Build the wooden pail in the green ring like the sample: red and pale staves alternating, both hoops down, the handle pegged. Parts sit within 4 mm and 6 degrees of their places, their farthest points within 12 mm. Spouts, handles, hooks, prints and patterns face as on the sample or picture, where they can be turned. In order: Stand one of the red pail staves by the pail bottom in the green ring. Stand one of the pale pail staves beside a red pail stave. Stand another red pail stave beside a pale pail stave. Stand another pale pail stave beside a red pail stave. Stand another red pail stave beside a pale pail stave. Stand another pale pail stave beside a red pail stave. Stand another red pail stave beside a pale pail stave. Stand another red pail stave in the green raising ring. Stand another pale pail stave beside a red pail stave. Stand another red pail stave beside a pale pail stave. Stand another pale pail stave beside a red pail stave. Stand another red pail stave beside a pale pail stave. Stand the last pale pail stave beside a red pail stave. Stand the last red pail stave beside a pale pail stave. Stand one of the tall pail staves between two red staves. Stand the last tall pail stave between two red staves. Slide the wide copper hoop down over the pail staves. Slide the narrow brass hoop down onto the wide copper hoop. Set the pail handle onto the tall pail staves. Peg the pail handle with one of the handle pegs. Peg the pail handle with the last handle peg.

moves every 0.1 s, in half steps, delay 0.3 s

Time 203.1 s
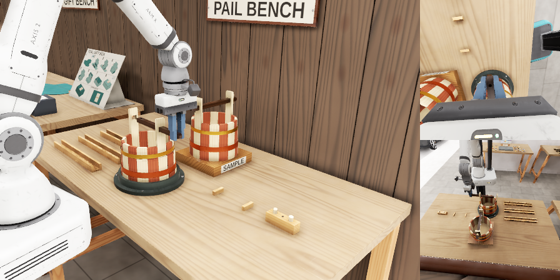C521 R478591498500600499426500433015e430470449

hold
hold
hold
hold
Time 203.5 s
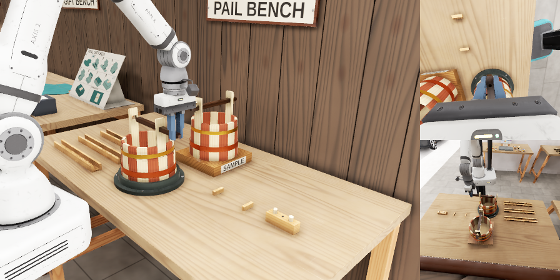C521 R478591498500600500426500433015e429470449

R493498507
R485498513
R479500519
R479500522
R476500526
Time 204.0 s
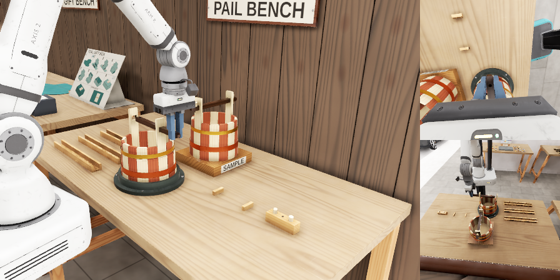C521 R477591499500600500425500433015e429470449

R476498528
R476498528
R478498525
R484498516
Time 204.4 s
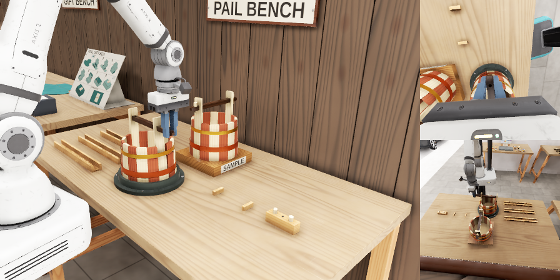C521 R472591504500600499426500433015e428470451

hold
hold
hold
R496504505502500503521
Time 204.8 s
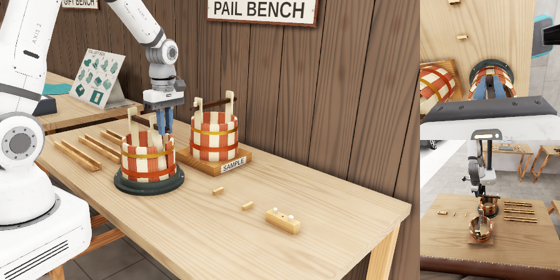C521 R469590508501600499426500433015e426470453

hold
hold
hold
hold
hold
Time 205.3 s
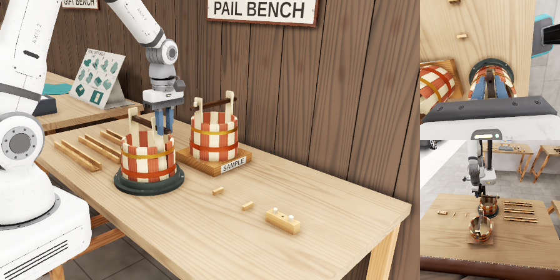C521 R469591508500600499426499433026e426470453

R499486498
R499462498
R500446500502502499500
R500446500500508500500
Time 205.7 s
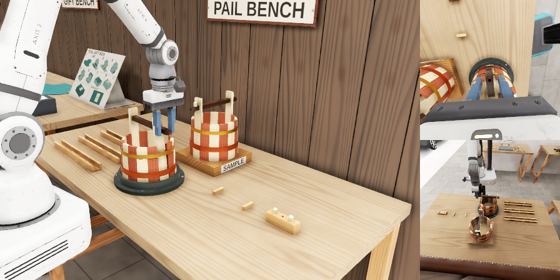C521 R468591508499600500426499433036e427470453

R500458500502524503540
R498476501504546507540
R497490502507570510539
R498496504507590514500
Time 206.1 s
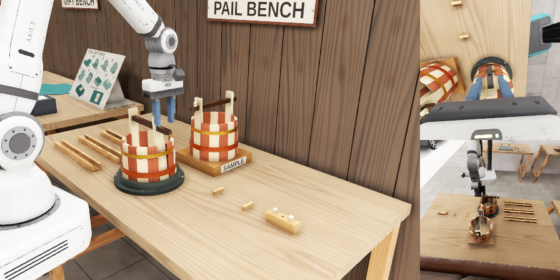C521 R468583508500600500425500434036e423468449

R498496504507600517500
R497494502505604521500
R497494502501602523500
R497494502500598524500
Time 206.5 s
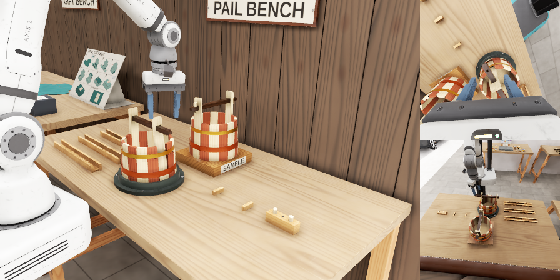C521 R468578509494600506403496476067e423467446

R497494502498584523500
R498496501500562517500
R498498501500538510500
hold
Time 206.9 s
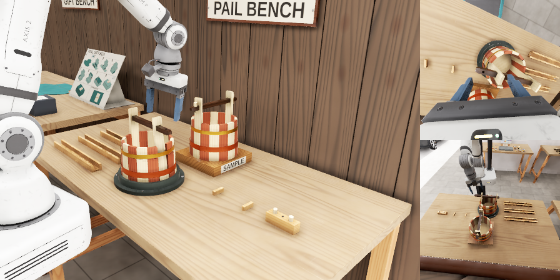C521 R467577509486598514414480546079e424467445

hold
R500498500500500500500
hold
hold
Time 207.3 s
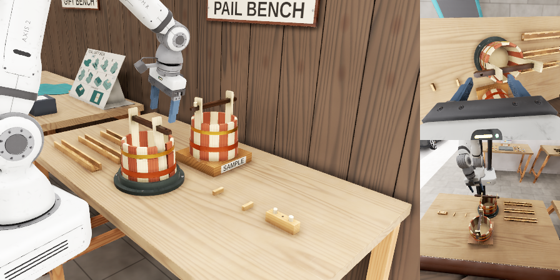C521 R467577510482597519434474571079e424467444

R502514499500500500512
R503528501
R499536503
R497538507
R494534506
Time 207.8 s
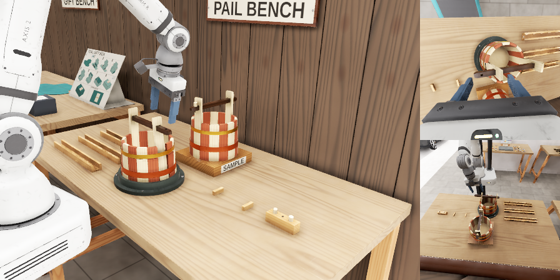C521 R467578510482597519434474571079e424467444

R496528505
R497516502
R499506498500500500491
R501500497
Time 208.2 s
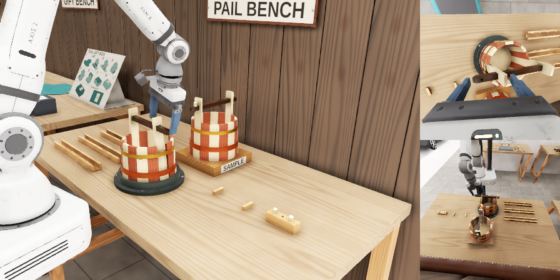C521 R467586511482597519434474571091e427469448

R503500498500500500485
hold
R502500499500500500491
R501500497
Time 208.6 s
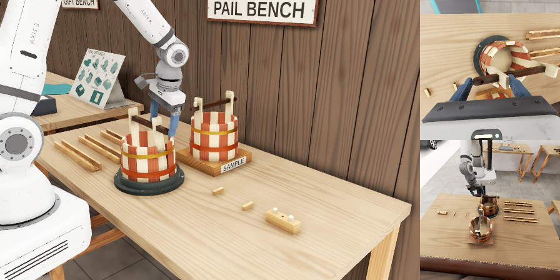C521 R467587511482597519434474571077e428470449

R502500496500500500492
hold
R503502498
R502502499500500500491
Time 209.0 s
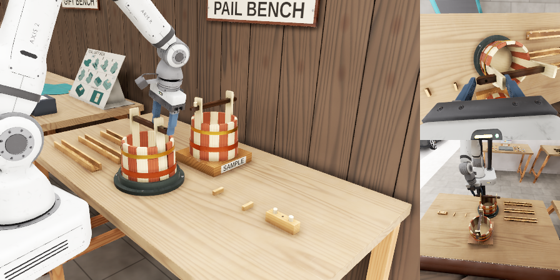C521 R467587510482597519434474571060e428470449

hold
hold
hold
hold
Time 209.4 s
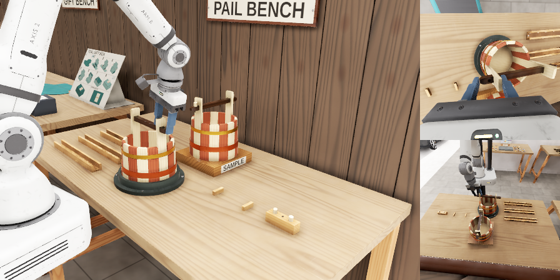C521 R467587510482597519434474571048e429470449

hold
R501500497500500500508
hold
hold
R500500500
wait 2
R503488498
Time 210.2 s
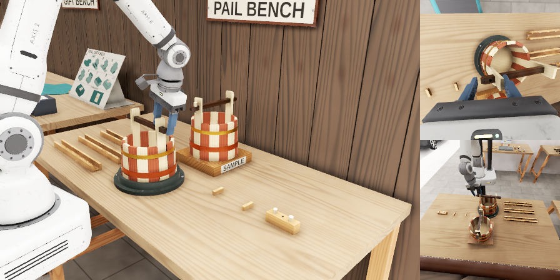C521 R467588510482597519434474571056e429470449

R506468494
R508454490
R509450489
R507462493
hold
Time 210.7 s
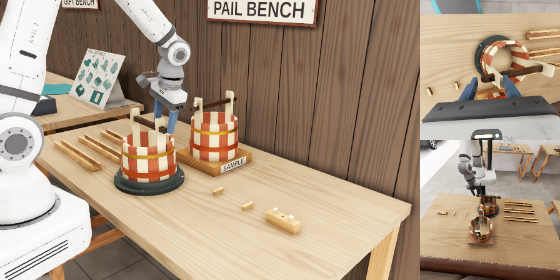C521 R468585510482597519435474571056e428469447

hold
hold
hold
R488492511496500498507
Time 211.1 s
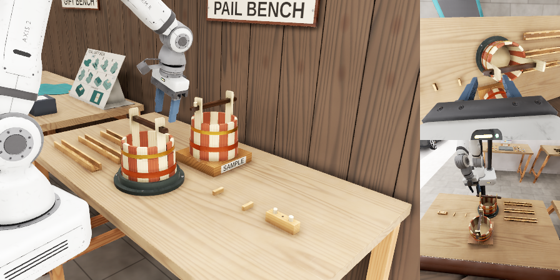C521 R469577508482597519434474571056e425467444

R476486526493500493500
R458478548487500487500
R444474564480500482500
R433476576478500479500
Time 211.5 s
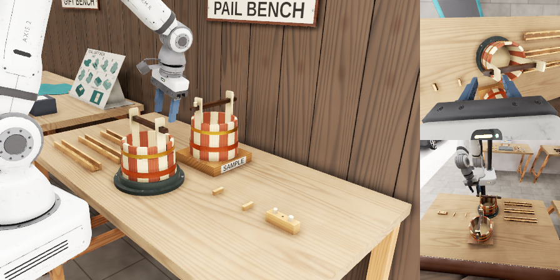C521 R468577509483597518434475571056e424467444

R430484581478500479500
R430498581478500479500
R430510581477500480500
R432522578478500481500
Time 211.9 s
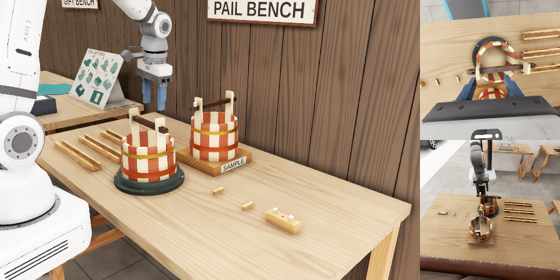C521 R458572521494600505432492573063e419467449

R438526569480500482500
R454522550485500486500
R469516533492500491500
R487508516497500495500
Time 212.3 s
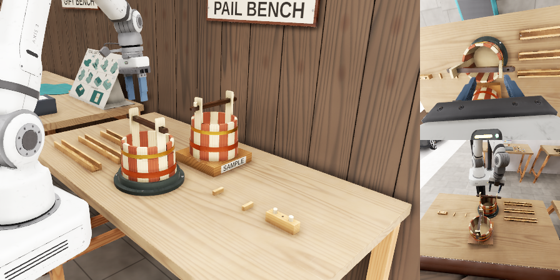C521 R443574537510599489432515572063e415473465

R494502506
hold
hold
R505520489
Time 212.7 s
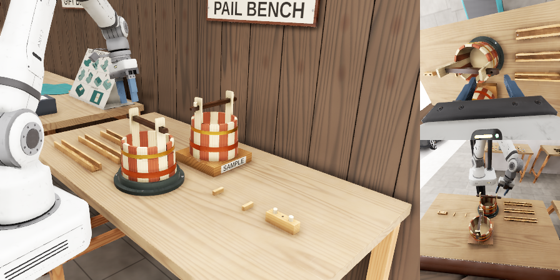C521 R436577545518597481434526571063e412478475

R508540483
R509548484
R508544490
R504528495
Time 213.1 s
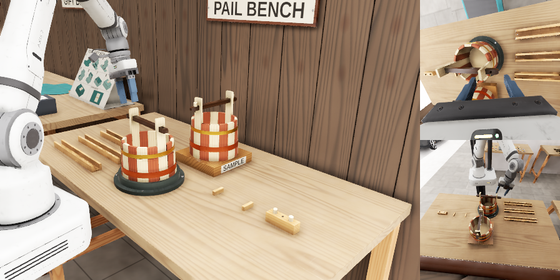C521 R436579545518597481434526571063e412478475

hold
hold
R498498501500500500492
hold
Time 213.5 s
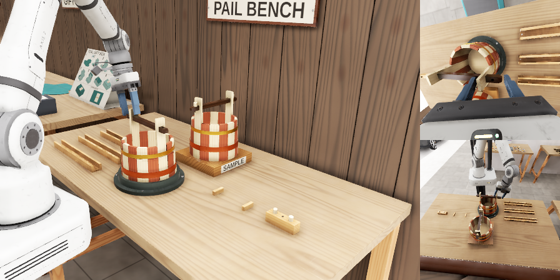C521 R437587542518597481434526570063e413479477

R498500501
hold
R500500500500500500493
hold
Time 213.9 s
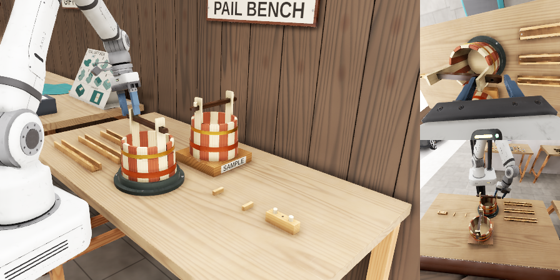C521 R437587542518597481434526571063e413479477

hold
hold
R500500500500500500508
hold
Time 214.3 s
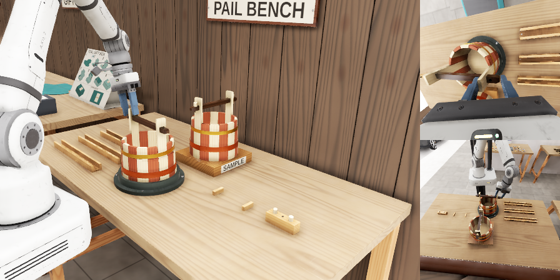C521 R437587543518597481434526570048e413480477

hold
hold
R497488502
R494468506
R498450504501498502500
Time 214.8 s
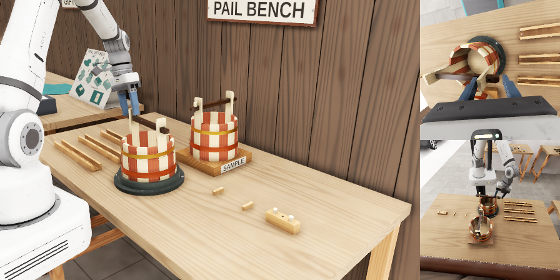C521 R437587543518597481434526570056e413480477

R510444493499492503500
R536448475499484506469
R565456454498474508500
R586464435498466511500
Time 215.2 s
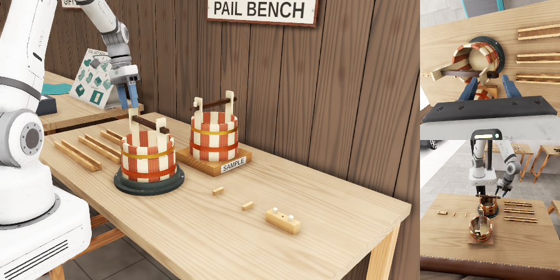C521 R437580543517597481433525570056e412478475

R595468426498462511500
R598474427498460508500
R601486424498460508500
R601504424500460510500
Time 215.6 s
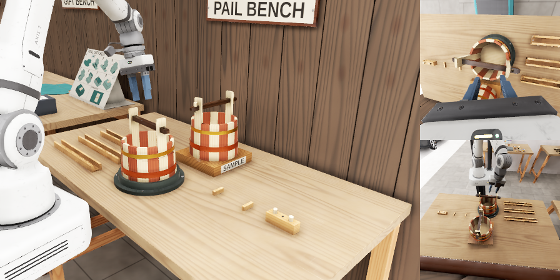C521 R451572533514598484419521555040e416473465

R599524426500460510500
R596542428498460508500
R591556431497462507500
R588566433500464507500
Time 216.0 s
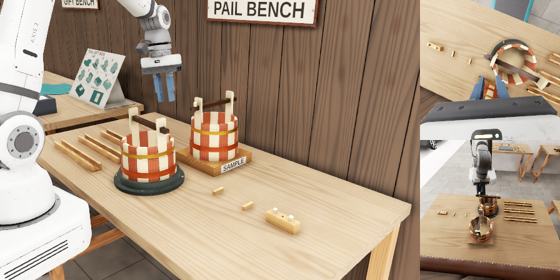C521 R472570518511599488405514529025e421470455

R589568435500464507500
R588568433500464507500
R587568436502464506500
R587568436502464506500
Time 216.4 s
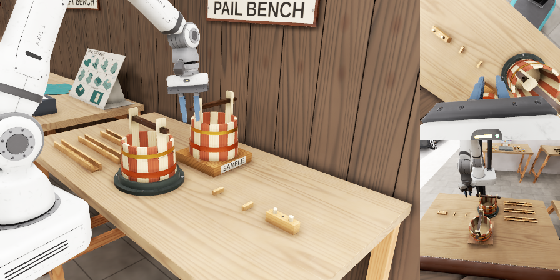C521 R491582504508599491400508503025e431472453

R589568435501464504500
R588568433502464503500
R586566435503464505500
R586566435503464505500
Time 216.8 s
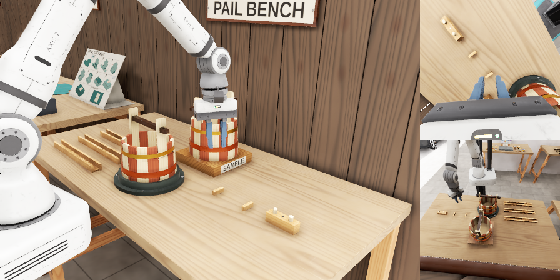C521 R509596490505600493403503478025e445477453

R587566436502464503500
R586566437502464503500
R583562437502466503500
R570554446502470503500
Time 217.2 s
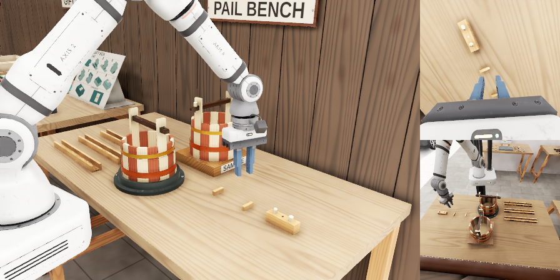C521 R527610477502600497411500454025e462487450

R551540461503478501500
R531522479502486499500
R513508491
hold
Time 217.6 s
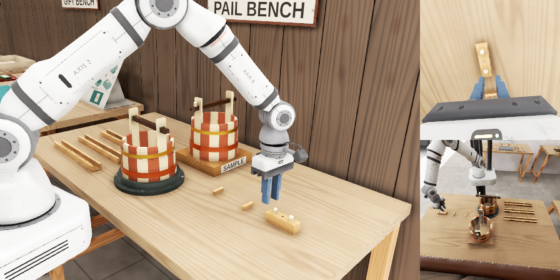C521 R543622465499600499424499435025e477500445

hold
hold
hold
R503508505
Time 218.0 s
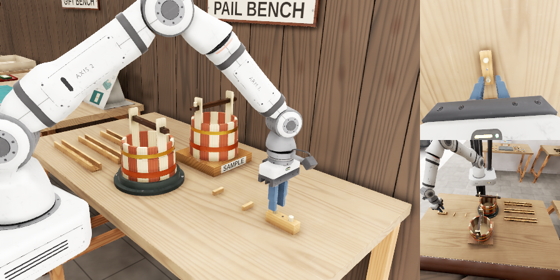C521 R546624463500600500427500432025e480503444

R506518508
R504526507
R502524503500500500475
R500516500
hold
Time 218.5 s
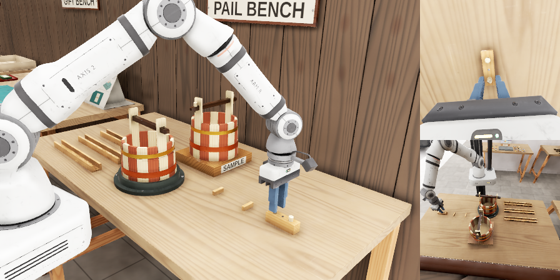C521 R547627464500600500427500432025e481504444

hold
hold
hold
R500496500
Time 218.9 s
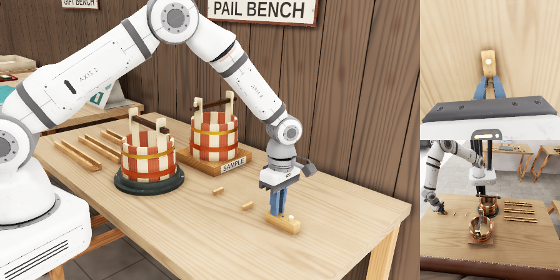C521 R547630464500600500427500432015e482507445

R499478498
R497456499
R484434508
R467422520
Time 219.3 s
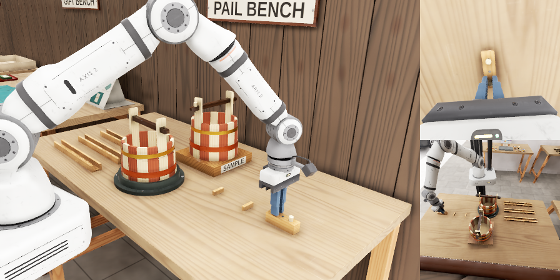C521 R547629464500600500427500432010e482507445

R445416533
R424416542
R413420549
R409424552
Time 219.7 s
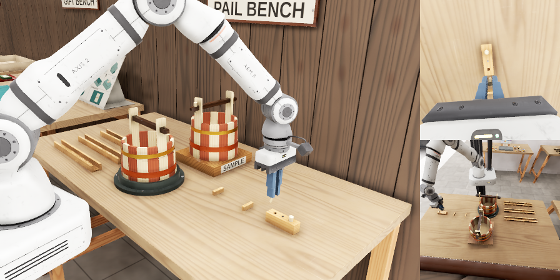C521 R544617466500600500427500432010e476498444

R409426552
R408426553
R407426551
R407428551
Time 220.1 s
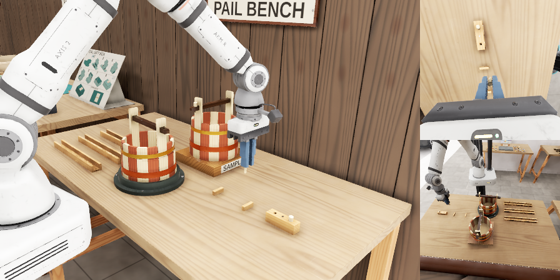C521 R527601475501600500427500432010e460484446

R404434555
R401442557
R396460561
R393478563
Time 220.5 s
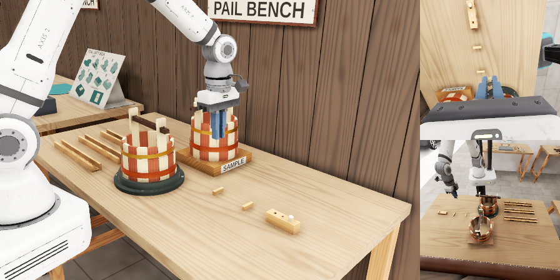C521 R505584487501600500427500432010e442474446

R394496562
R399510558
R422516545
R448514530
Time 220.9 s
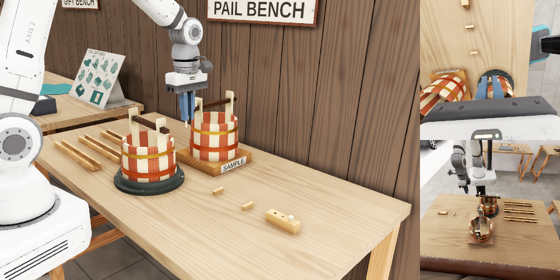C521 R483576500501600499427500432010e428468445

R475508517
R492502506
hold
hold
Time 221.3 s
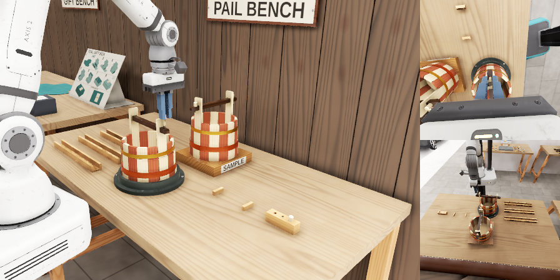C521 R469579508500600499427500432011e422467447

R503508501
R503516501
R503522501
R503522501
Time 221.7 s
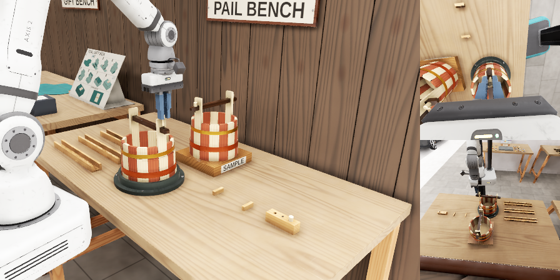C521 R468579508500600499427500432011e422468447

R500524500
R500528500
R500532500
R499532498
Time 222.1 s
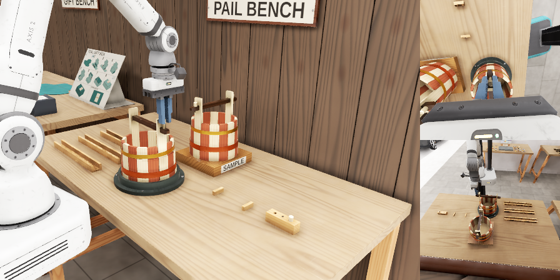C521 R469582508500600500427500432011e423468449

R499524498500500500500
hold
hold
R500514500
